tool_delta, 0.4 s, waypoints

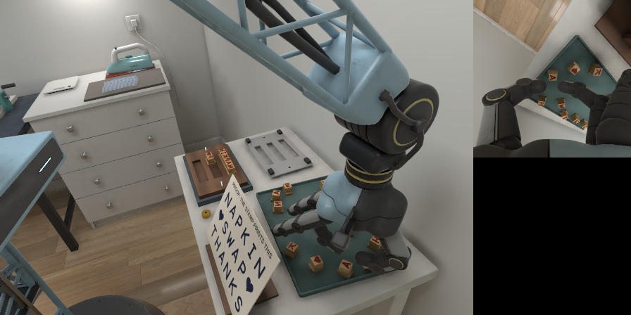R 142 441 313, -3 100 2, -79 -4 62, 19, tips 0 -22 158, 30 124 157, 0 20 160, -30 125 157. Base. Camera 502, -7 57 82, 99 12 0

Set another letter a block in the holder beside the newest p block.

R497503533500499499499t500501500i500499501m500500500 B500500500
